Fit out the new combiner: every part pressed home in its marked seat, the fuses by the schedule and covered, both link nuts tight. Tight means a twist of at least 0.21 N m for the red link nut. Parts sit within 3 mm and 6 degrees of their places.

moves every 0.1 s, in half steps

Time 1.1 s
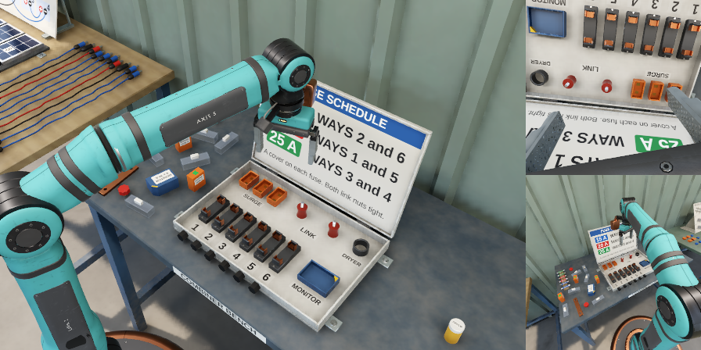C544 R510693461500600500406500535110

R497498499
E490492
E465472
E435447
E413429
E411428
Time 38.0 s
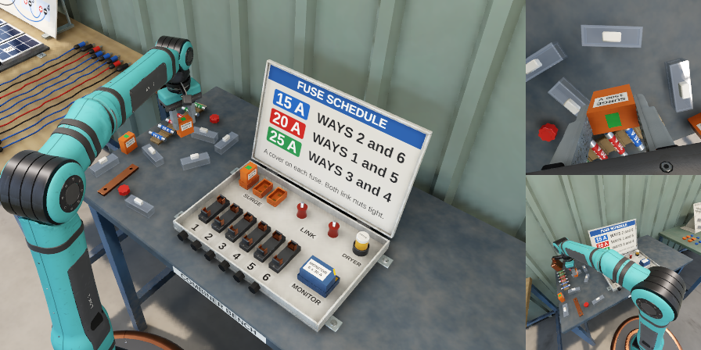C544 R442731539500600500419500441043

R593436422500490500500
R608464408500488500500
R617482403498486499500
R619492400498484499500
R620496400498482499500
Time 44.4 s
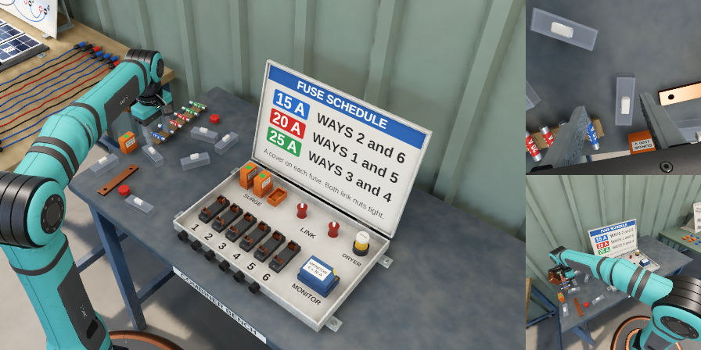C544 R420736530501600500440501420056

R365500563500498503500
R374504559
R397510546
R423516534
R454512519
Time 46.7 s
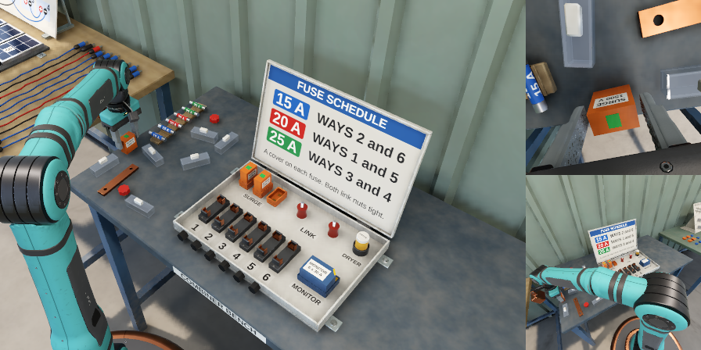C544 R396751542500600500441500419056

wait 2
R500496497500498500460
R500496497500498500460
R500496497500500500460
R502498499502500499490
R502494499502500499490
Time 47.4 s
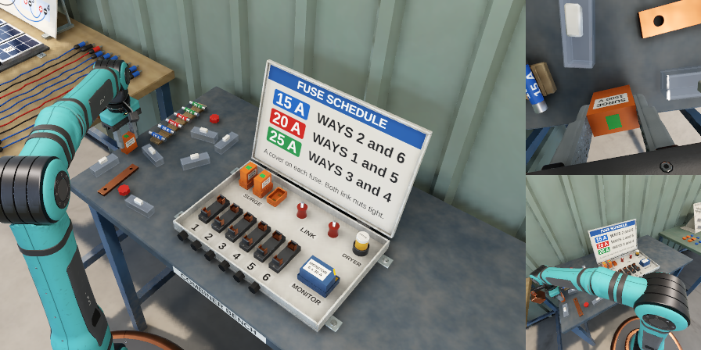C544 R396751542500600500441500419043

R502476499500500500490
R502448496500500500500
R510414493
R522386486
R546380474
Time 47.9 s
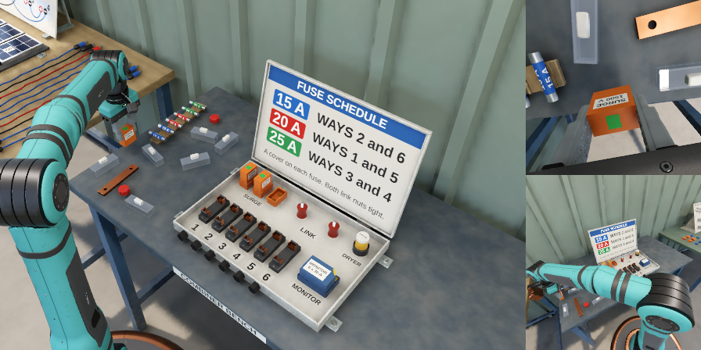C544 R397741541500600500441500419043

R569390462
R598420448500502500500
R617448437
R631474432
R636488428499504498500
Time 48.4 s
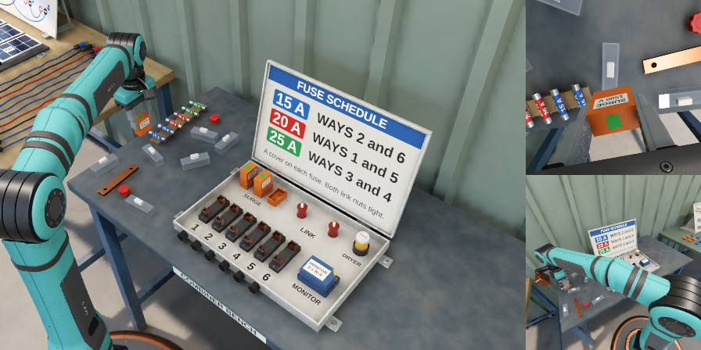C544 R414726533499600500441500419043

R638496428
R640498426499504498500
R640498427
R640498426499504498500
R641500427499504498500
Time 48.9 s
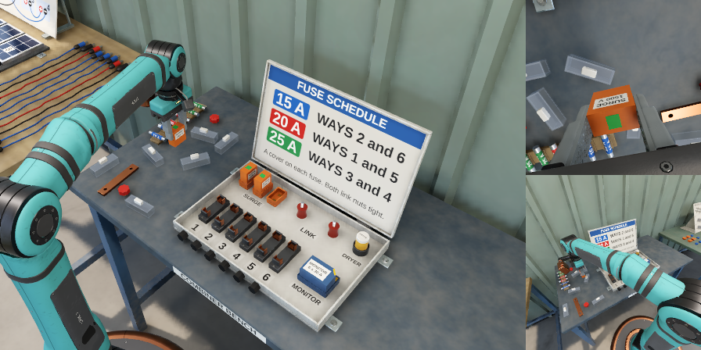C544 R441725519499600500439499421043

R641500427500506497500
R640500426
R640498425500504497500
R639498427499504498500
R640498428
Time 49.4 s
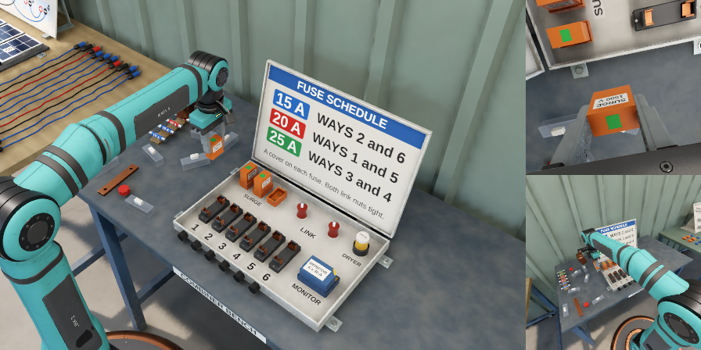C544 R467726505500600500437500423043

R641500429499504498500
R640502428
R638508429
R634520429
R616546439499502498500
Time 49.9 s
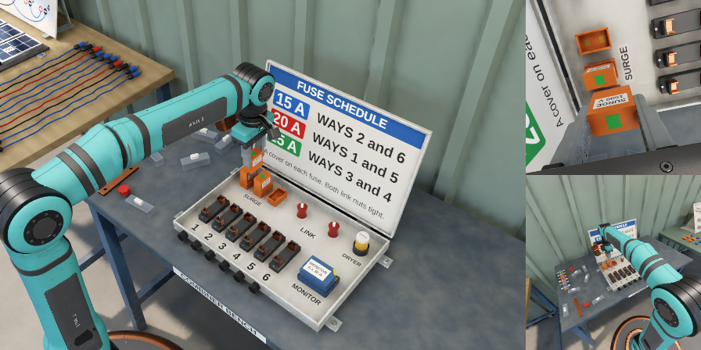C544 R494726492500600500435500424043

R594572450
R561578467
R534572481
R513548491
hold
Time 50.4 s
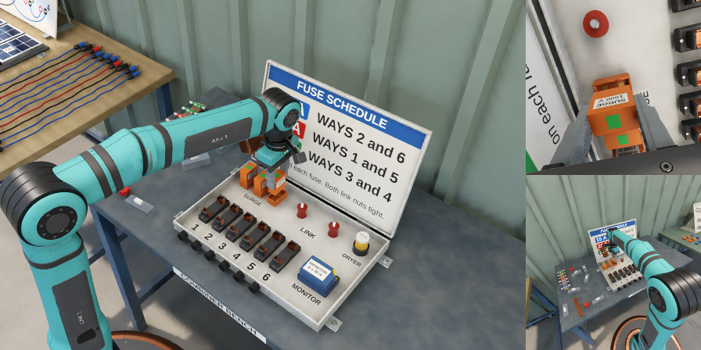C544 R507740486500600499435499424043

hold
hold
hold
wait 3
R494496500
hold
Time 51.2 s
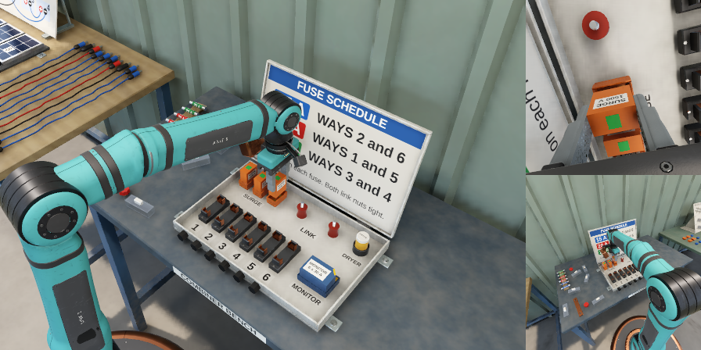C544 R507741486500600499435499424043

hold
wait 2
R497510500
R497522500502502499500
R497530500
R497532500
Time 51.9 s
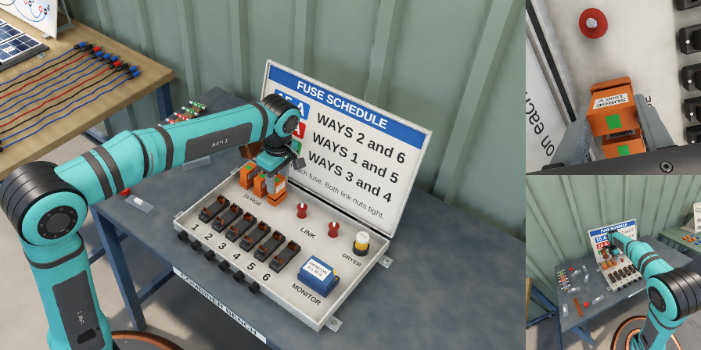C544 R506744486500600500434500425043

R497530500
R497530500
R499530498
R499534498
R499536498
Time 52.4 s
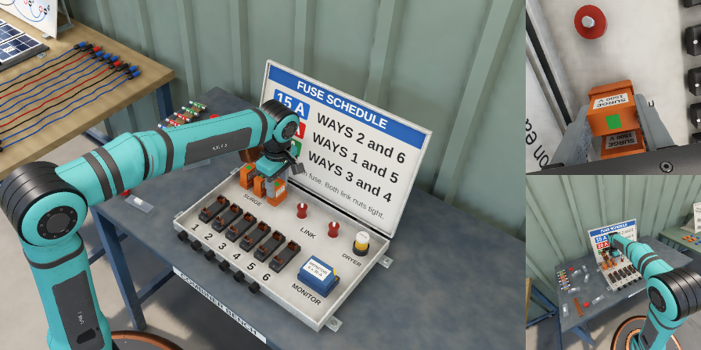C544 R506747486501600500434501425043

R499532498
R497518500
R497502500
R497500500
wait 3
R496498498500500500510
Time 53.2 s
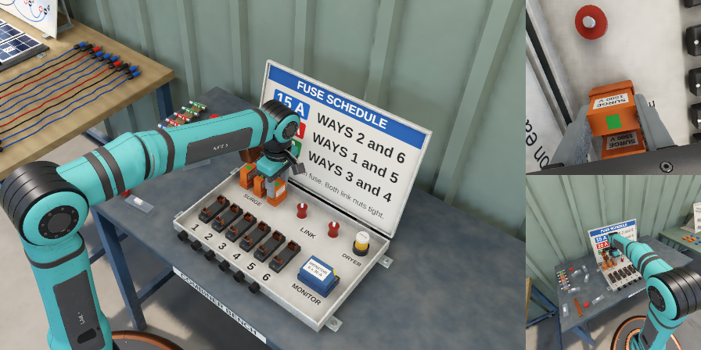C544 R506747486500600500434500425043

R497496500500500500508
hold
R499488498
R497472497
R496452498
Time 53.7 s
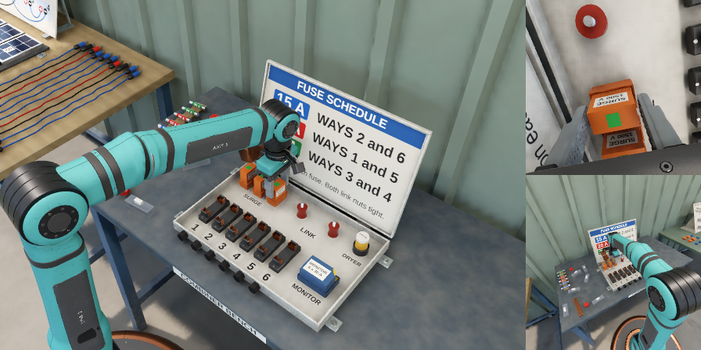C544 R506746486500600500434500425051

R484442500500502500500
R470442505500508500500
R438456512500522500500
R404470519500534500500
R376482523500544500500
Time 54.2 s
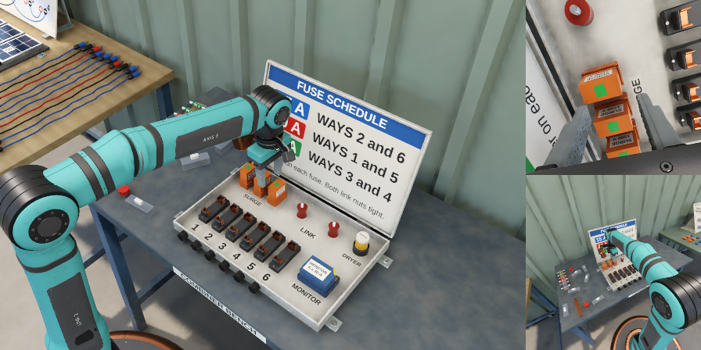C544 R499737487500600500428500431051

R359490525500550500500
R353494527500552500500
R352498527502552501500
R351498528502552501500
R350498528501552503500
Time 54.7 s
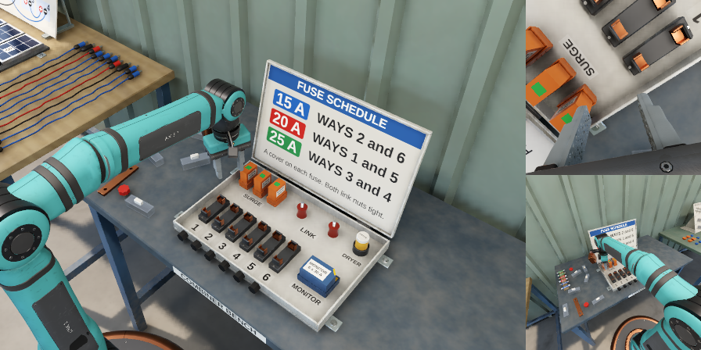C544 R472736493501600500409501458051

R349498527501552503500
R350498529499552502500
R350498528500552500500
R350498527500554500500
R350498527502554500500
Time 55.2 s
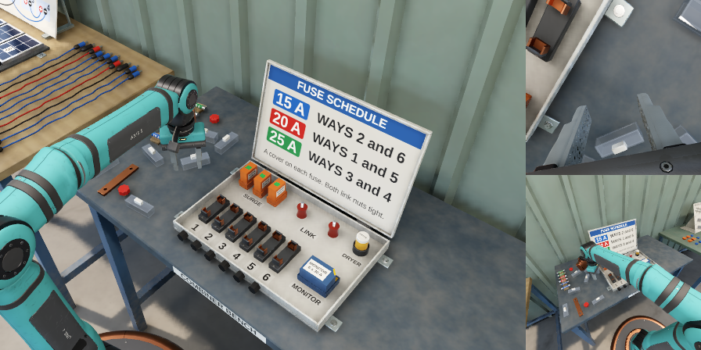C544 R444736498501600499400501492051

R351498528502554502500
R352498528502552502500
R352498529502552502500
R350502528500552502500
R353508528500552502500
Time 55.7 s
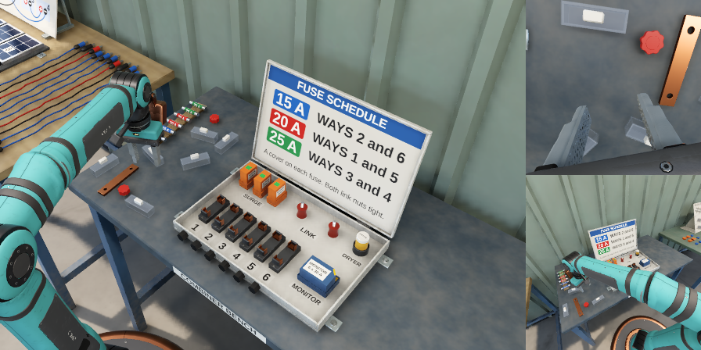C544 R416736504501600500404501526051

R364528527501552502500
R381546523501552502500
R413558516501542502500
R446556510501532502500
R474540504
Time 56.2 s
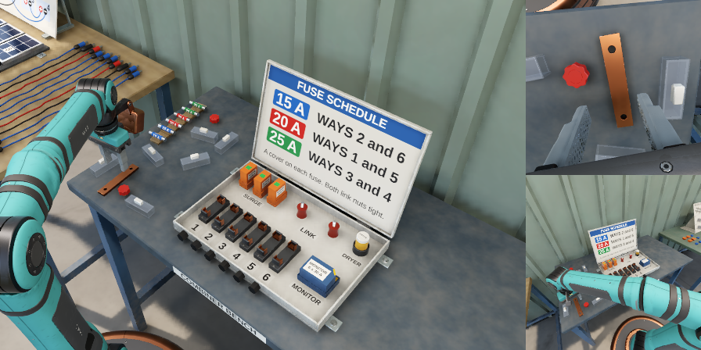C544 R395744508501600500416501555051

hold
R497508499
hold
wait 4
R500498497
R503498498
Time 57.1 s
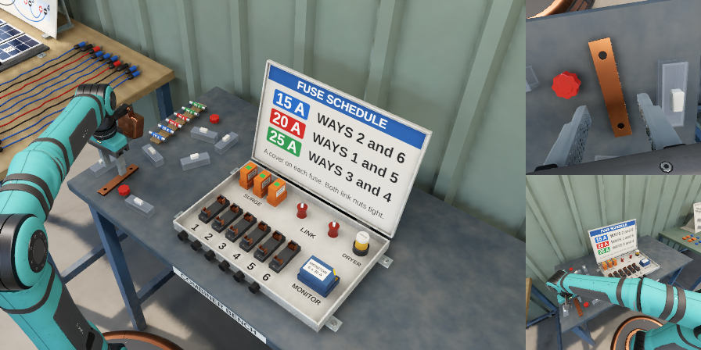C544 R394747509500600500418500558051

hold
hold
hold
hold
R499514498500500500486
R498530497
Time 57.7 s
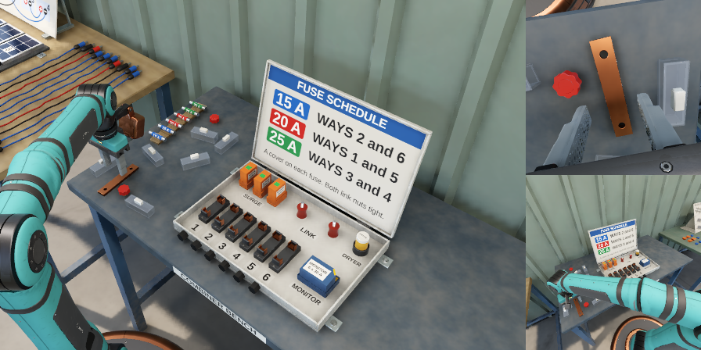C544 R394747509500600500418500558049

R498546497
R498552497
R500546497
R500536497
R500522497
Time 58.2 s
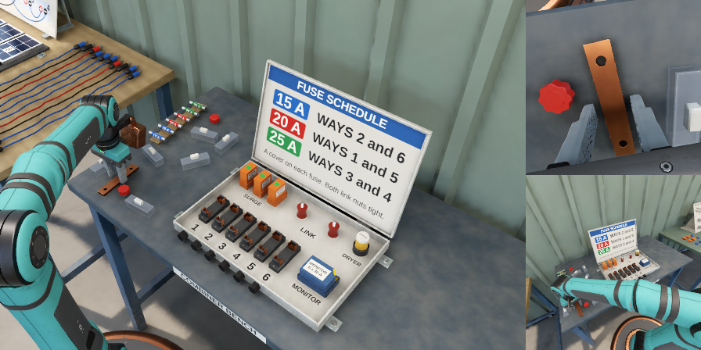C544 R394756508500600499418500558037

hold
hold
hold
hold
R500498497500500500463
hold
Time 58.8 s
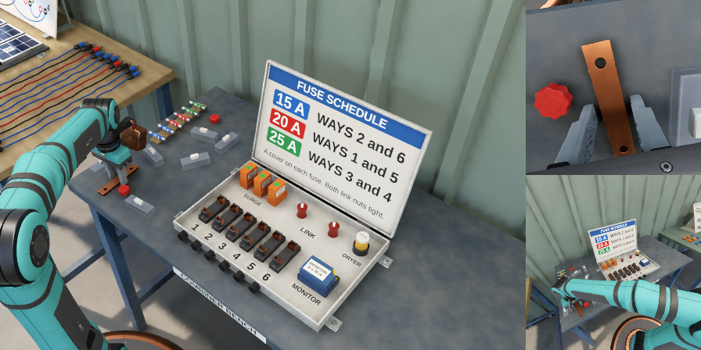C544 R394758508500600500418500558031

hold
hold
R500486497
R502464499
R508434497500498500500
R520402493500494500500
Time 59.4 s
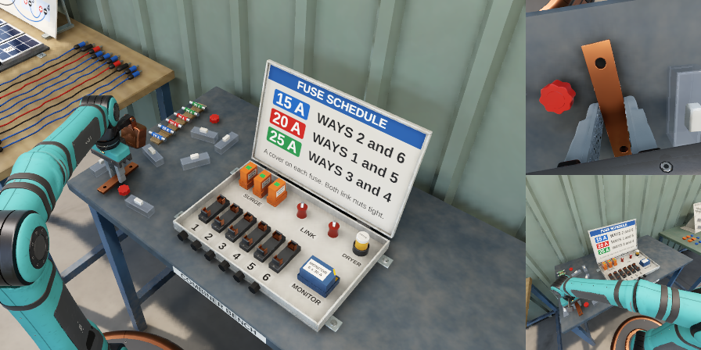C544 R394754508500600500418500557024

R543388484500488500500
R572394474500482500500
R602420465500474500500
R624450457500468500500
R638472454502462499500
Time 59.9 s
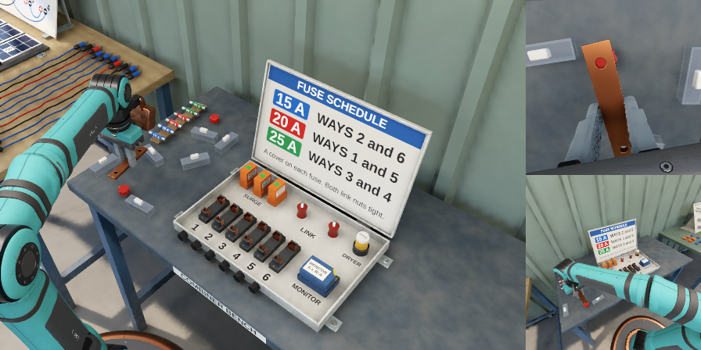C544 R408737504499600500412499547024

R644488451501456497500
R647496451501452497500
R648498449499448498500
R650498449499446498500
R650498450500446498500
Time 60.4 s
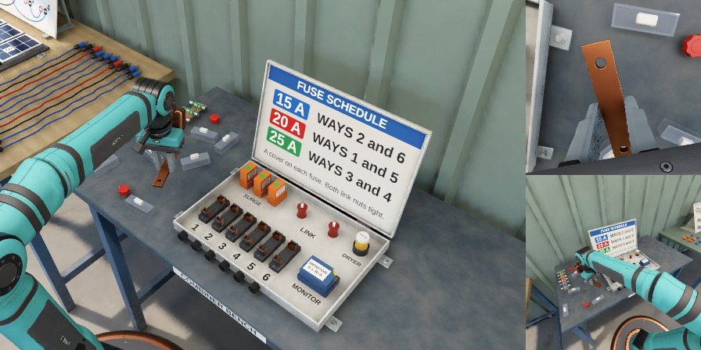C544 R435736495499600500402499517024

R649498449500446498500
R650498450500446498500
R648500449500446498500
R650500450500446498500
R648498450500448498500
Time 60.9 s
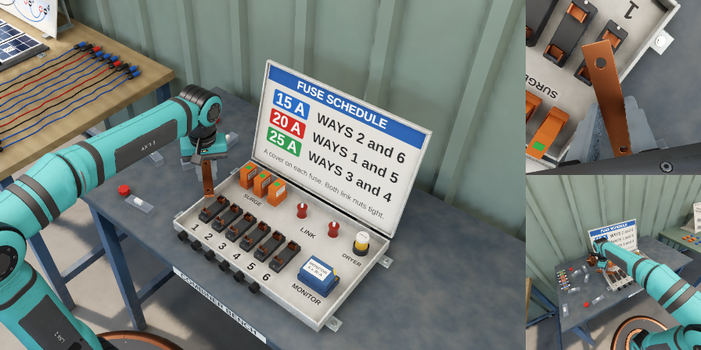C544 R463736486499600500402499482024

R649498450498448498500
R649498449499446498500
R649498450499446497500
R648500450498448499500
R647500450500450500500
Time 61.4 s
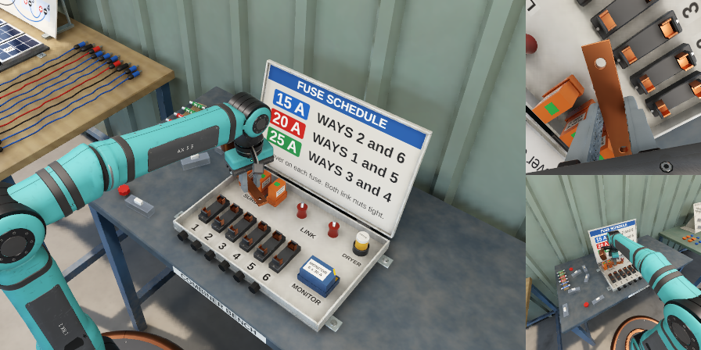C544 R492736477500600500414500449024

R648500450500454500500
R650500450498458499500
R646502451500466497500
R641508453498472499500
R619518459499480499500
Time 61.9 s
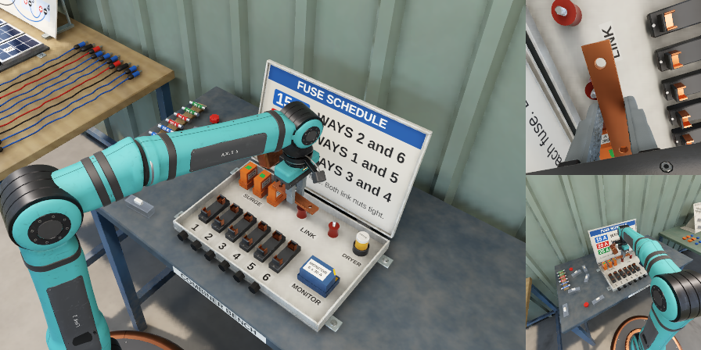C544 R520736468500600500430500428024

R589528468499486499500
R557528480
hold
hold
R502502499
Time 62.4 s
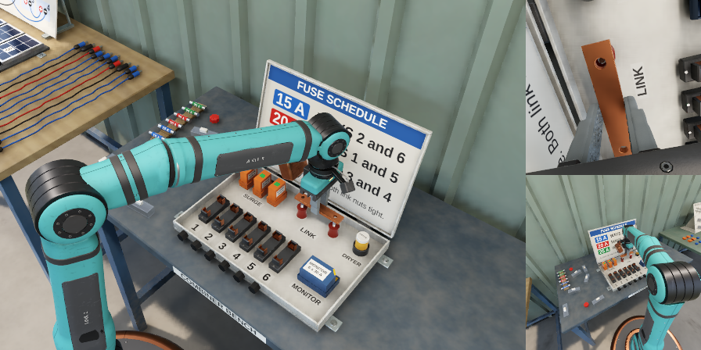C544 R532741464500600500435500424024

hold
hold
hold
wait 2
R494494500
hold
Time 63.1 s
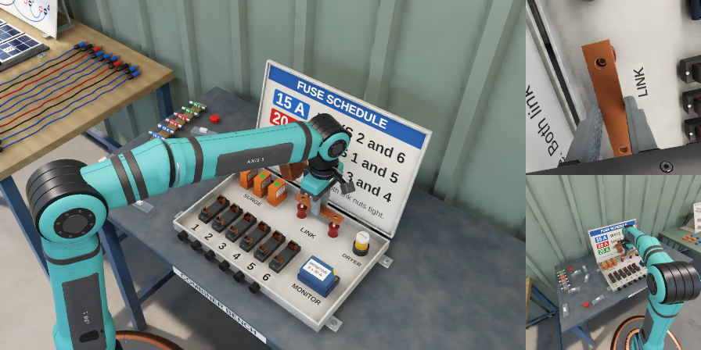C544 R532741464500600500435500424024

hold
hold
hold
R499510498
R499522498
R499532498
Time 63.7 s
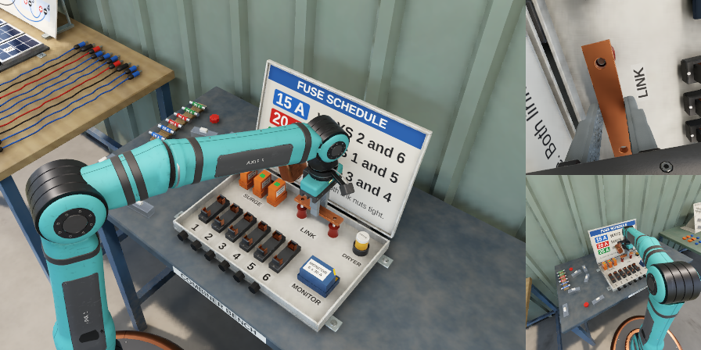C544 R532743464500600500435500424024

R497534500
R497526500
R497518500
hold
hold
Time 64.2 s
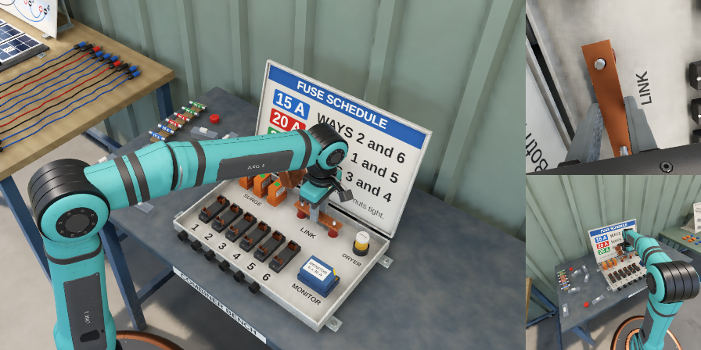C544 R532748464500600500435500424024

R499500498
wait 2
R497500500500500500510
R497498500500500500508
R497496500
R497490500
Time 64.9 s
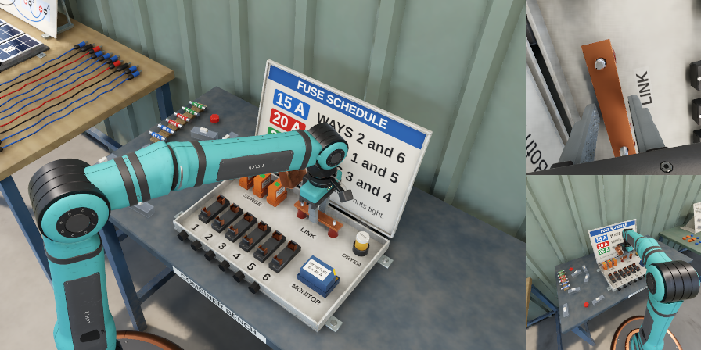C544 R532748464500600499435500424032

R496472501
R491452505
R469434522
R443430544
R417442569500498500500
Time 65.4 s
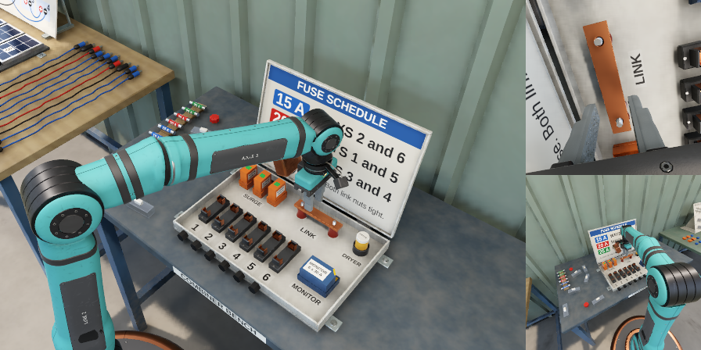C544 R527739468500600499435500424032

R399462585
R390480593
R384490595
R383496597503498500500
R382498598
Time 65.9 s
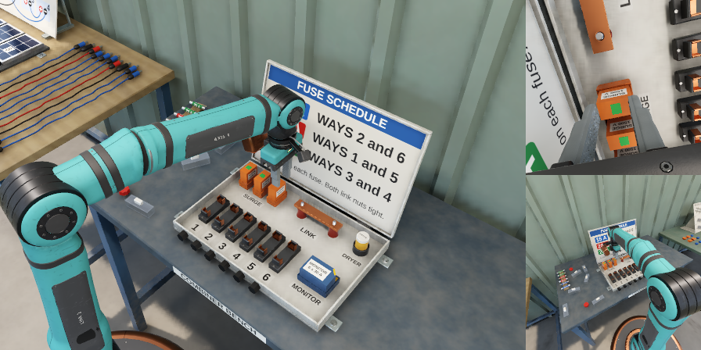C544 R507736486500600499435500424032

R381498598503496500500
R381498598
R382498599501496502500
R384498601
R385498602501496502500
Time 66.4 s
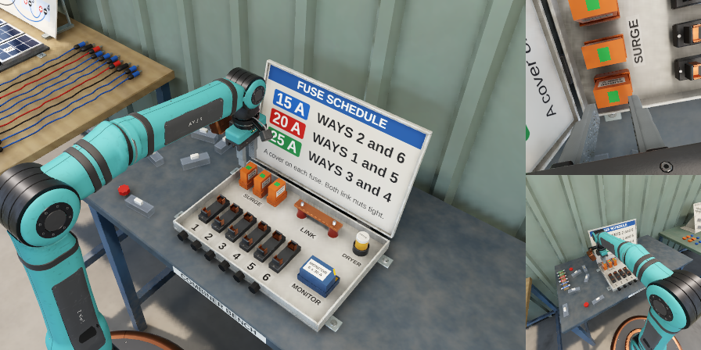C544 R485735505500600500437500422032

R386498603501496502500
R386498604501496502500
R388498607500496500500
R390500609500496500500
R391498611501496502500
